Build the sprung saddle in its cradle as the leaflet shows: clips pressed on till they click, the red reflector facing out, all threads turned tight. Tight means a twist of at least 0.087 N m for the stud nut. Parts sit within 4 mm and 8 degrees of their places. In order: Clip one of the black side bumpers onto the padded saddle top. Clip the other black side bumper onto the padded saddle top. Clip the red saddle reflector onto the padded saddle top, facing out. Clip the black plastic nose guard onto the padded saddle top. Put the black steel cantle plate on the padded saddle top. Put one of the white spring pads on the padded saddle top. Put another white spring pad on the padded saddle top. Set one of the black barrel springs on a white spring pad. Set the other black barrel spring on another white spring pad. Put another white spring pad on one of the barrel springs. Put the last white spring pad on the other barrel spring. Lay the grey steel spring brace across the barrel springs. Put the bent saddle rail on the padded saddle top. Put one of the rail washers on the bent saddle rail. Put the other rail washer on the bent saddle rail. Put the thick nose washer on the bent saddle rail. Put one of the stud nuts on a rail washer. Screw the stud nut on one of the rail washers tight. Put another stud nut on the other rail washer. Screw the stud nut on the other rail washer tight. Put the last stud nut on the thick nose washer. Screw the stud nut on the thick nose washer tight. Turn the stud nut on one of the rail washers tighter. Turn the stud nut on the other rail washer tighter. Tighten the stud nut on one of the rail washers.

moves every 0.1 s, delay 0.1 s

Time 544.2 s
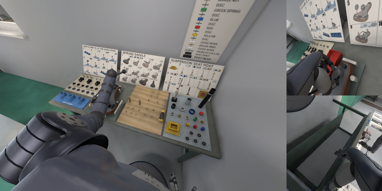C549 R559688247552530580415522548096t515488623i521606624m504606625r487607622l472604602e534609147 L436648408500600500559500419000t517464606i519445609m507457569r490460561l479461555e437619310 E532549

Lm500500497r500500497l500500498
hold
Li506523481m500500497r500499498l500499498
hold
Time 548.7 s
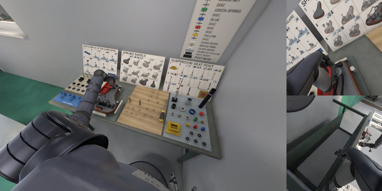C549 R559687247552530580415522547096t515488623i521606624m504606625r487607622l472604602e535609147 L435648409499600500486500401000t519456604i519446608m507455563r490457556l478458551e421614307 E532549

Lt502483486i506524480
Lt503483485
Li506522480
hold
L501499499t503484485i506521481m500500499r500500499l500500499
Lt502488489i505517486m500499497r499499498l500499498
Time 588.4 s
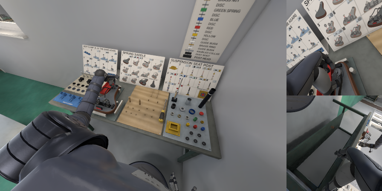C549 R559688247552530580415522548096t515488623i521606624m504606625r487607622l472604602e534609147 L436647408500600500495500400004t517467606i518439608m506457574r490460566l478461560e420614307 E532549

L501502500500488500500
L501501500500491500500
L501500500500494500500
L500500500500496501500
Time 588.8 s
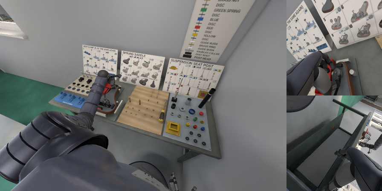C549 R559688247552530580415522548096t515488623i521606624m504606625r487607622l472604602e534609147 L436647408500600500512500401004t518467606i518439608m506457574r490460566l478461560e424617307 E532549

L500500500500497501500
L500501500500498500500
L500501500500498500500
L499500500500498500500
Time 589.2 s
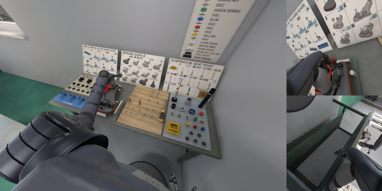C549 R559688247552530580415522548096t515488623i521606624m504606625r487607622l472604602e534609147 L436647408500600500515500401004t517467606i518439608m506457574r490460566l478461560e425617307 E532549

L500500500500498500500
L500500500500498500500
L501501500500498500500
L500500500500498500500
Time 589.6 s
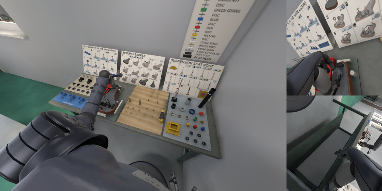C549 R559688247552530580415522548096t515488623i521606624m504606625r487607622l472604602e534609147 L436648409500600500519500402004t517467606i518439608m506457574r490460566l478461560e426617307 E532549

L500500500500497500500
L500500500500497500500
L500500500500498500500
L500500500500498500500
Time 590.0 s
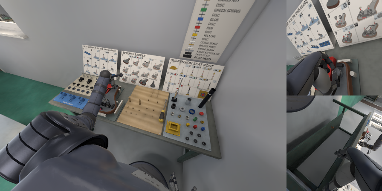C549 R559688247552530580415522548096t515488623i521606624m504606625r487607622l472604602e534609147 L436648409500600500522500403004t518467606i518439608m506457574r490460566l478461560e427618308 E532549

L500500500500498500500
L500500500500498500500
L500500500500497500500
hold
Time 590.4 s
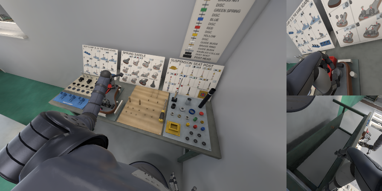C549 R559688247552530580415522548096t515488623i521606624m504606625r487607622l472604602e534609147 L436648409500600500526500403004t518467606i518439608m506457574r490460566l478461560e428618308 E532549

L500501499500498500500
L500501499500498500500
L500501500500497500500
hold
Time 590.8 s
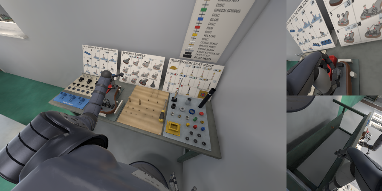C549 R559688247552530580415522548096t515488623i521606624m504606625r487607622l472604602e534609147 L436648408500600500529500404004t518467606i518439608m506457574r490460566l478461560e428618308 E532549

L500500500500498500500
L500500500500498500500
L500500500500498500500t500496500i500504500
Lt500495500
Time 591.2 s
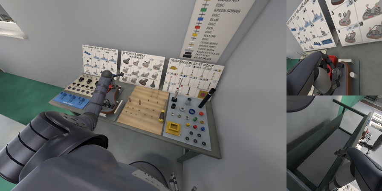C549 R559688247552530580415522548096t515488623i521606624m504606625r487607622l472604602e534609147 L436648409500600500531500405004t517467606i518439608m506457574r490460566l478461560e429618308 E532549

L500500500500499500500i501505500
L500500500t500502500i501505500
Li500505500
Lt500501499i500500499
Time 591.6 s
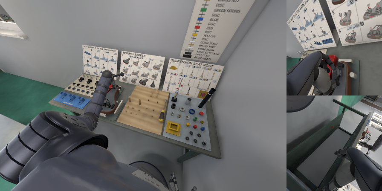C549 R559688247552530580415522548096t515488623i521606624m504606625r487607622l472604602e534609147 L436648409500600501533500405000t517466607i519445608m506457574r490460566l478461560e429618308 E532549

Lt501491495i501508494m500500499r500500498l501500499
Lt502481489i503515488m500500497r500500497l501500497
Lt503476484i505521484
Lm500500497r500500497l501500497
Lt503476484i505522483m500500497r500500497l501500497
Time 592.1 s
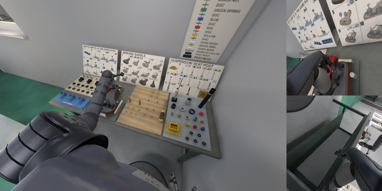C549 R559688247552530580415522548096t515488623i521606624m504606625r487607622l472604602e534609147 L436648409500600500533500405000t518465606i519445608m507457572r490460564l479461557e429618308 E532549

Lm500500497
Lm500500497r500500497l500500498
Li505523482m500500497l500500498
hold
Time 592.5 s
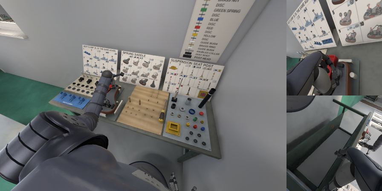C549 R559688247552530580415522548096t515488623i521606624m504606625r487607622l472604602e534609147 L436648409500600500533500405000t517465607i519445608m507457568r490460560l479461554e429618308 E532549

Lm500500497r500499498l500499498
hold
hold
Lt503476482m500499498r499499498l500499499
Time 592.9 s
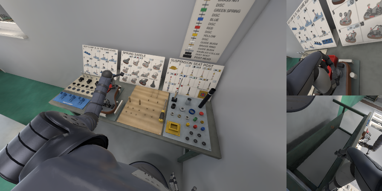C549 R559688247552530580415522548096t515488623i521606624m504606625r487607622l472604602e534609147 L436648409500600500533500405000t517465607i519445609m507457565r490459558l479460552e429618308 E532549

hold
hold
Lm500499499r500498499l500499499
hold
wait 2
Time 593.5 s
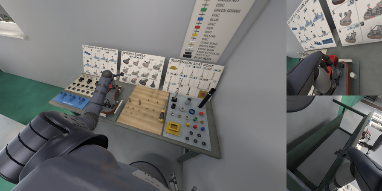C549 R559688247552530580415522548096t515488623i521606624m504606625r487607622l472604602e534609147 L436648409500600500533500405000t518465607i519445609m507455562r490457556l478458550e429618308 E532549

hold
hold
hold
hold
L501501500500511500500
